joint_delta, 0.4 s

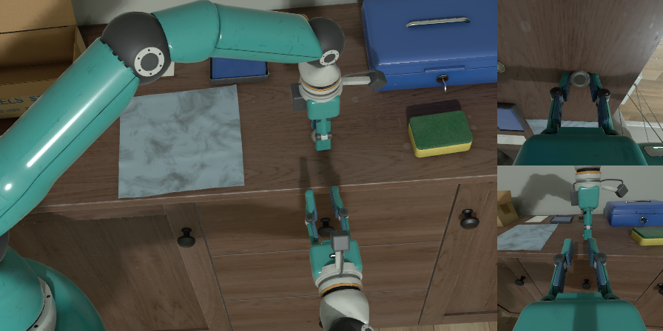R joints -22 95 46 90 64 44, 540 316 65, -9 100 0, 100 9 0, 26. L joints 28 50 63 -21 58 -13, 550 480 15, 0 0 -100, 9 -100 0, 34. Torso joints 520. Camera 494 -264 1080, -6 54 -84, 100 -3 -9

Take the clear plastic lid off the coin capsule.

L470449534499527524492
